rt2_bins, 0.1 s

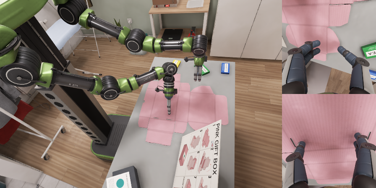R 608 12 906, 3 0 -100, 3 100 0, 126, tips 0 -74 146, 12 73 147, -12 74 147. L 763 158 994, 2 -29 -96, 10 95 -29, 45, tips 0 32 145, 12 -31 147, -12 -31 147. Base. Camera 709 -564 1769, -28 57 -78, 96 21 -19

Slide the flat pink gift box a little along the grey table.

0 129 128 125 128 128 128 0 128 128 128 128 128 128 128 128 128 128 128 128 128 128 128 164 128 128 128 128 128 128 128 128 128 128 128 128
